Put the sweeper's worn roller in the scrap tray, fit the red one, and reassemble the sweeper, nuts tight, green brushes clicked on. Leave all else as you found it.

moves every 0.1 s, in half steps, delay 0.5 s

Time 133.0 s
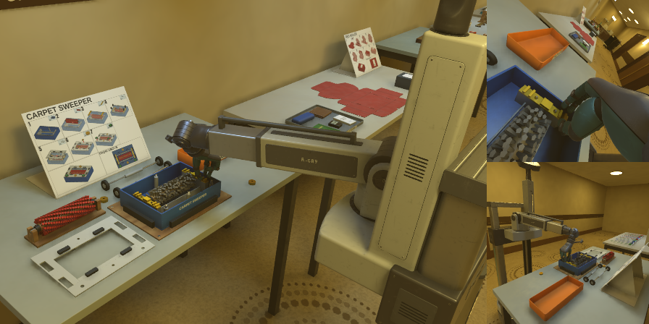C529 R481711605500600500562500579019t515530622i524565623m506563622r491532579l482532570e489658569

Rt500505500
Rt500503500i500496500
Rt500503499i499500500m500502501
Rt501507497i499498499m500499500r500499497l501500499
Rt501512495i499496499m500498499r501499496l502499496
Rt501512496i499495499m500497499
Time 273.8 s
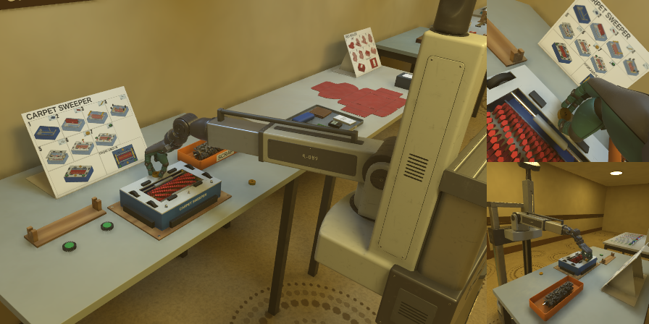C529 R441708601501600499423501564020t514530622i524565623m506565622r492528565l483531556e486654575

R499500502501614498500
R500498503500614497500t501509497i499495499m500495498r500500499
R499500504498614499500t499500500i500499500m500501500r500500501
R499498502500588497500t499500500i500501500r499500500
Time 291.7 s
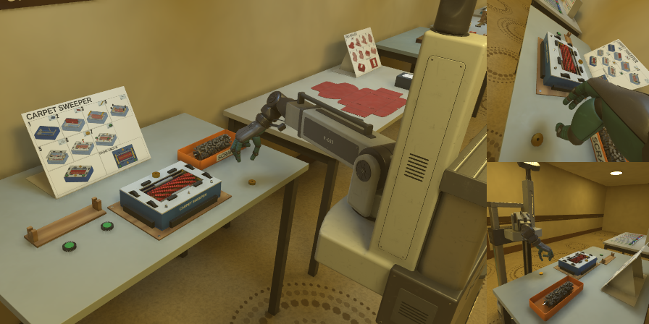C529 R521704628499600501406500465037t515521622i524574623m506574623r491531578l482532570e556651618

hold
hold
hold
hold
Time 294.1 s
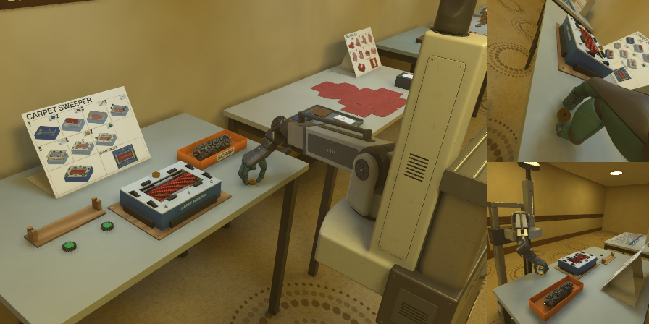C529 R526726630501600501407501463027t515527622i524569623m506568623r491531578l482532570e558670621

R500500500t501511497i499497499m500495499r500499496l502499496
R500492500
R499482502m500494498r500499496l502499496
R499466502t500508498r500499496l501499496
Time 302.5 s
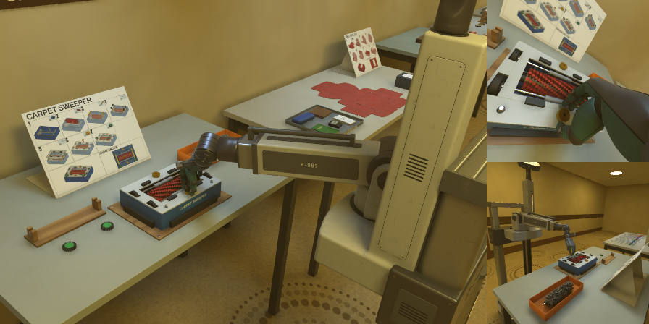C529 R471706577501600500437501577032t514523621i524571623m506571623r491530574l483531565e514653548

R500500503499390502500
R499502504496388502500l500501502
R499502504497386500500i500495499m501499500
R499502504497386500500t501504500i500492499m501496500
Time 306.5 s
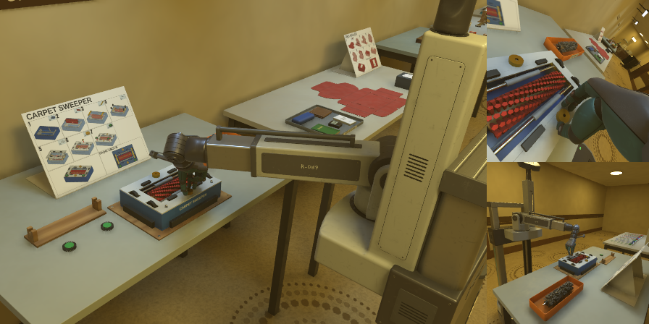C529 R471706577500600500509500600033t515523622i524571623m506571623r492528570l483531561e493653543

R502500504500400503500r500501502
R500500506499402502500l500501502
R500500506499400502500l500500501
R499500504499398502500
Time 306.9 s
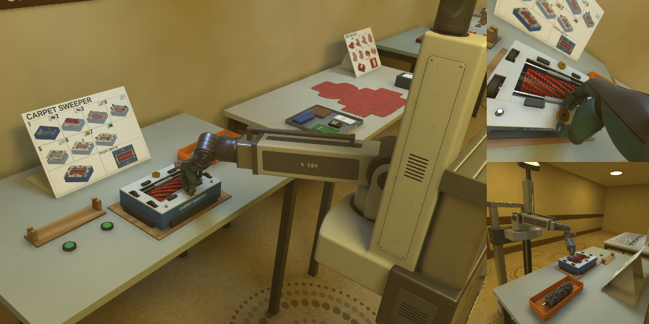C529 R471707577501600500440501580033t515523622i524571623m506572623r492530576l482532567e513653548

R500500503499392502500
R499500502497388500500
R497500503497384500500i500498500m500499500
R499502504497386500500t500504500i500492500m500496500
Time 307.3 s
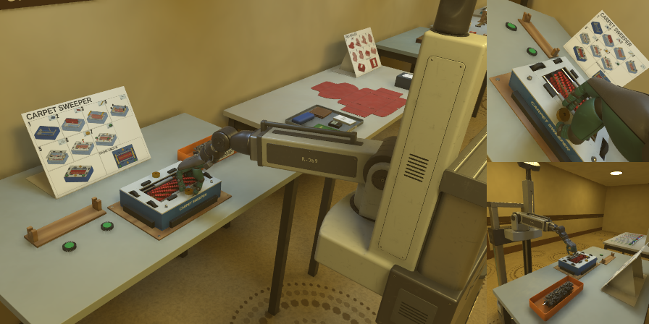C529 R471707577501600501402501519033t515523622i524571623m506572623r492531578l482533570e520653562

R499504504497386500500t500505500i500491499m500495500
R499502504496416499500t500505500m500495500
R499498502497462497500t500504500i500498500m500495500
R500498503498490499500t500501500m500499500
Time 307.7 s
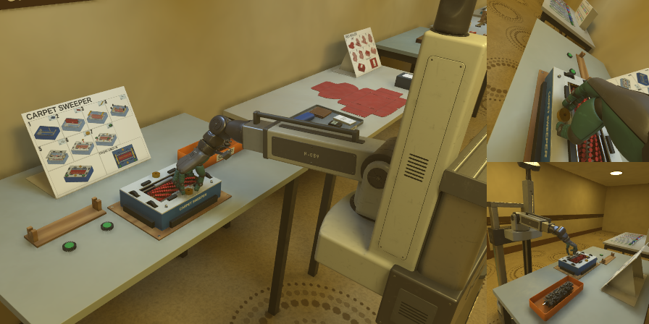C529 R471707577500600502418501442033t515523622i524571623m506571623r492531578l482532570e511653580

Rt501509497i499493499m500496498r500499498l501500499
R500500503t501515495i498490498m500494497r500499496l502499496
R502500501500528500500m500493497
R502500501500574500500t501514496i498489498m499492498r500499496l502499496
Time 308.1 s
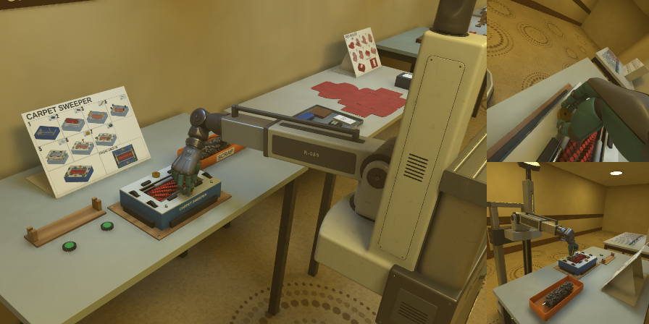C529 R471707577500600500464500407023t515528622i524566623m506566623r492531578l482532570e498654589

R502500501500602500500r500499496l501499496
R500498503499612502500t502517494i499489497m499491497r500499496l501499496
R500500503500614503500t503519493i499489497m500491496r500499496l501499496
R500500503502612501500t503521492i498487497m500490496r500499496l501500496
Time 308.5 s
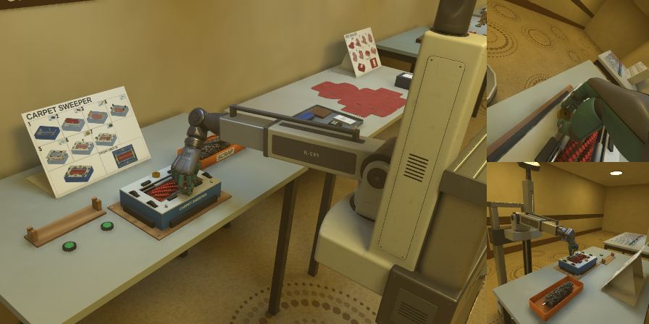C529 R471707577500600500457500410021t515529622i524565623m507565623r492531575l483531567e499654589

R500498503502608501500r500499496
R500498503502604501500r500499496
R500500503502600501500r500499496l500501498
R500500503502598501500
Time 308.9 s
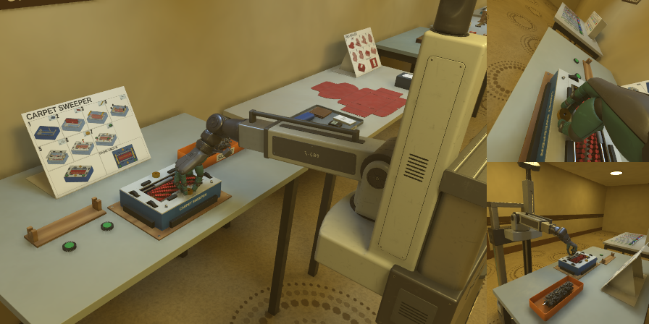C529 R471707577500600500406500467020t514529622i525564623m506564623r492529571l484530562e516654575

R500498503502598501500
R500498503501604498500r500500497
R500498503501610498500
R500498503501614498500
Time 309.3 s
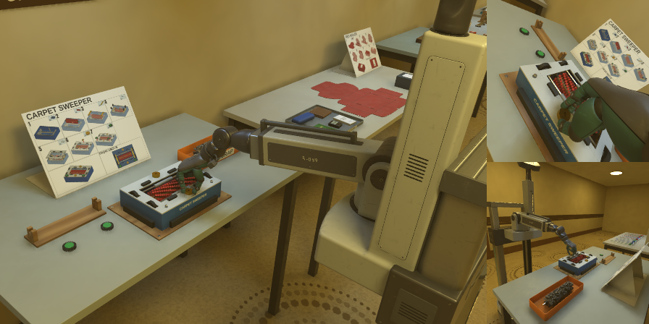C529 R471707577500600499409501542019t515530622i525564623m506565623r492528567l484530558e519654558

R500498503501612498500
R500498503501612498500
R500498503500614497500t503516495i498491498m500493497
R500498503498614499500t501506498i499497499m500498499r500500499
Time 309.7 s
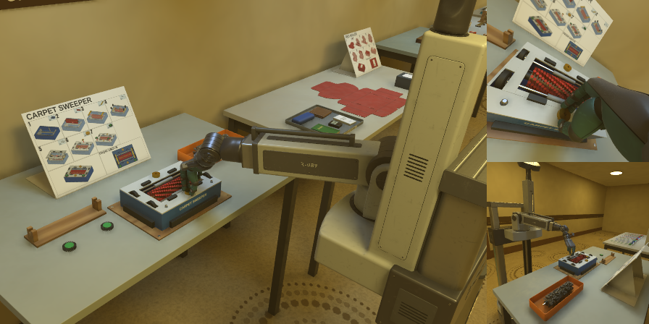C529 R471707577500600499464501593019t515529622i525563623m506564623r492528565l483531557e508654545

R500498503498604499500t500500499i500501500m500501500r500500501
R500498503498566496500t500499500r499500500
R500496503498516496500i500501500m500501500r500500499
R499496502498458499500t501500500r500500499
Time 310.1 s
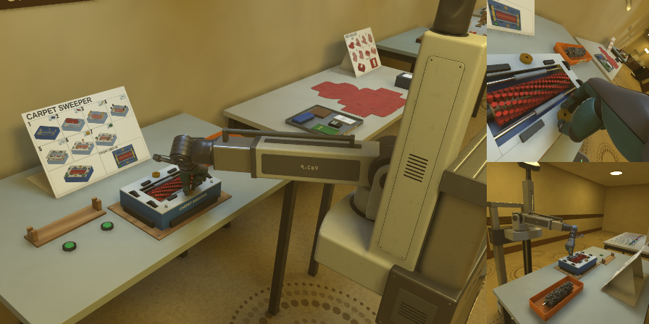C529 R471707577499600500545500589020t515529622i524563623m506564623r492528565l483531557e486654544

R500498500498412499500t501498500i500503500m500503500
R502498501500392500500t501496500i500507500m500506500r500500503l500500503
R502498501500388500500t500497500l499500505
R502500501500388500500t500499500i499504500m500503500r499502507l499501509
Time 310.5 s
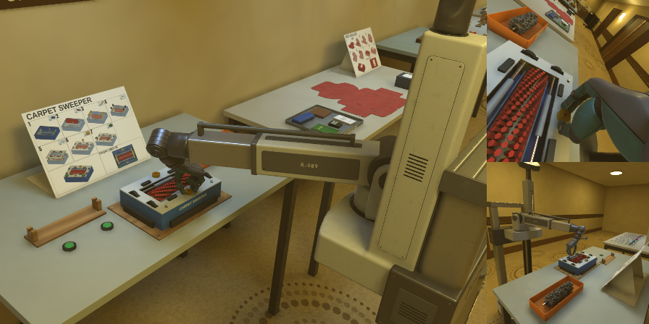C529 R471707577500600501579500562024t514526622i524565623m506566623r492528565l483531557e474654550

R502500501500384500500l499501506
R502500501499386502500r499501504
R502500501500386503500r500501503l500501502
R500500503500394503500r500501503l500501502
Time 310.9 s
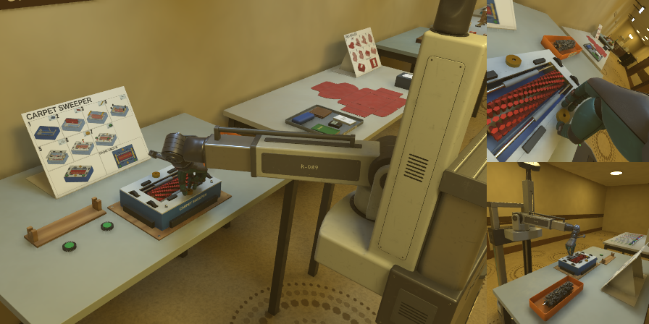C529 R471707577500600500524500597032t515523622i524571623m506571623r492528568l483531559e492653543

R500500503500398503500r500501503l500501502
R499500504499400502500r500501503l500500504
R500498506499402502500
R499498504497400503500l500500503
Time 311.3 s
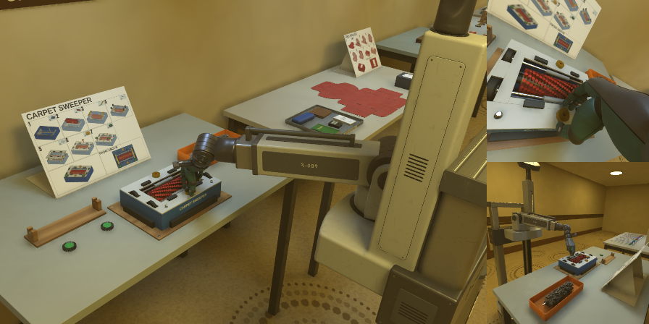C529 R471707577501600500444501583033t515523622i523572623m506572623r492530574l482532565e512653547

R499500504497394503500
R499500504499388502500
R499502504499386502500
R497502503497386500500t500503500i500496500m500497500
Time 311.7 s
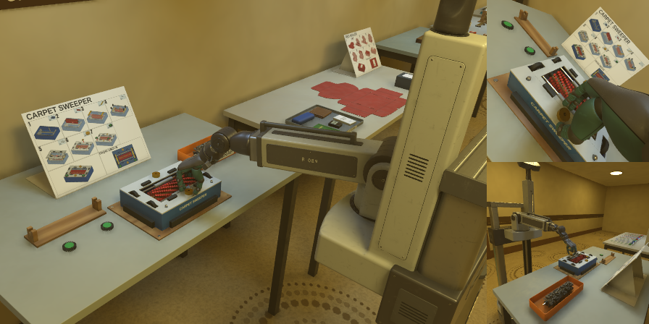C529 R471707577501600501401501514033t515523622i523572623m506572623r492531578l482532570e520653562

R497502503497386500500t500505500i500494500m500495500
R499502504497408500500t500505500i500494500m500495500
R500500503497450500500t500504500i500494500m500495500
Rt500504500i500499500m500495500
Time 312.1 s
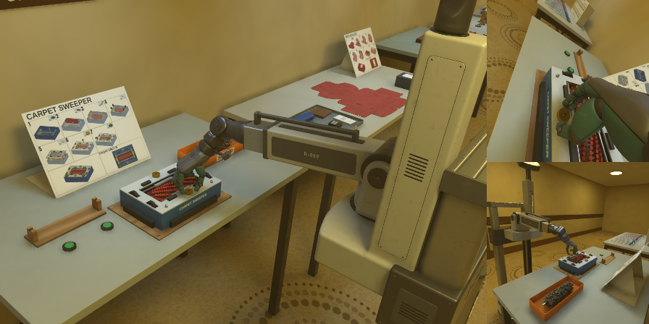C529 R471707577500600501416501446033t515523622i523572623m506572623r492531578l482532570e512653580

R500500503498498499500t500504499i500496499m500498499r500500499
Rt501512496i499493499m500495498r500499497l501499498
R499500502500522500500t501515495i499491498m500494497r500499496l502499496
R499500502500564500500m500493497r500499496
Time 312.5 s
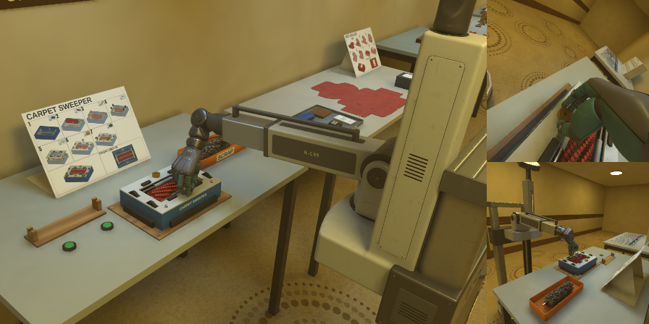C529 R471707577499600500464500407024t515528622i524566623m506567623r492531578l482532570e498654589

R500500500500598500500t501516495i498489498m500492497r500499496l502499496
R502500501500610500500t502517494m500492497r500499496l501499496
R500500503500612500500t503520493i498489498m500491497r500499496l501499496
R500500503502614501500t504521492i498488497m499489496r500499496l501499496
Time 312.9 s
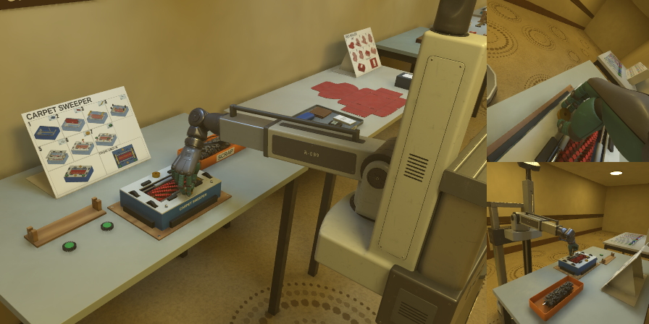C529 R471707577500600500459500409021t515529622i524565623m506566623r492530576l482532568e499654589

R500500503502610501500t504522492r500499496l501500496
R500500503502604501500r500499496
R500500503502600501500t504521492r500499496
R499500502503598500500r500500496l500501498
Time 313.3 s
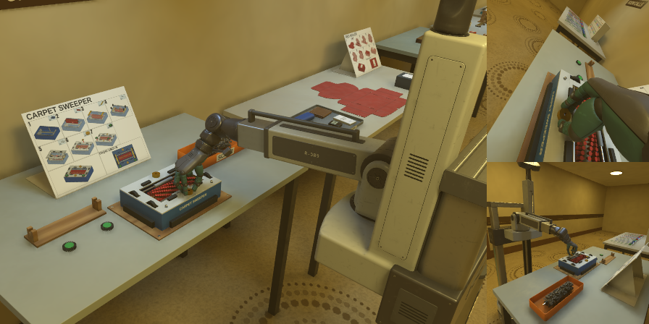C529 R471708577501600499404501473020t514529622i524564623m506565623r492529571l483530562e515654577

R499498502503596500500
R500498503503602500500
R499500504501608498500r500500497
R499500504501612498500
